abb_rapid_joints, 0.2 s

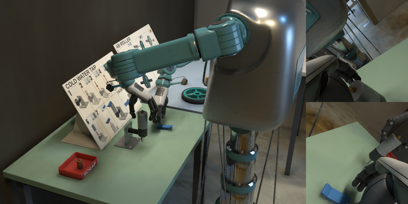R joints 48 26 -81 84 79 -46 -47, 369 -25 50, 0 0 -100, -5 100 0, 37, tips 15 21 125, 21 73 126, 4 72 125. L joints 74 26 -99 77 112 -84 -117, 369 136 140, 0 0 -100, 96 29 0, 51, tips 15 -14 124, 21 -80 126, 4 -80 126. Torso joints 479. Base. Camera -300 1354 886, 41 -80 -44, -89 -45 -1
T_ROB_R: MoveAbsJ [47.6,25.8,-81.2,83.7,78.6,-46.1,-47.0], vmax, fine, tool0;
T_ROB_R: g_MoveTo 37.1;
T_ROB_R: Set_thumb [15.2,20.7,124.5];
T_ROB_R: Set_index [21.0,73.0,125.5];
T_ROB_R: Set_middle [4.2,72.5,125.3];
T_ROB_L: MoveAbsJ [73.7,25.8,-99.4,76.7,112.2,-84.5,-116.5], vmax, fine, tool0;
T_ROB_L: g_MoveTo 51.1;
T_ROB_L: Set_thumb [14.9,-13.7,124.3];
T_ROB_L: Set_index [21.2,-79.9,125.6];
T_ROB_L: Set_middle [3.8,-79.7,125.6];
Set_torso [478.7];
Set_base [0.0,0.0,0.0];

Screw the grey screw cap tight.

T_ROB_R: MoveAbsJ [47.5,25.7,-81.3,83.4,78.7,-46.0,-47.2], vmax, fine, tool0;
T_ROB_R: Set_thumb [14.5,20.5,124.5];
T_ROB_R: Set_index [20.9,73.1,125.5];
T_ROB_R: Set_middle [4.2,72.4,125.3];
T_ROB_L: MoveAbsJ [71.8,35.0,-97.4,84.7,114.0,-69.5,-96.7], vmax, fine, tool0;
T_ROB_L: g_MoveTo 51.4;
T_ROB_L: Set_thumb [14.8,-13.8,124.3];
T_ROB_L: Set_index [21.2,-79.8,125.7];
T_ROB_L: Set_middle [3.8,-79.6,125.6];
Set_torso [479.7];
Set_base [0.1,0.1,0.0];
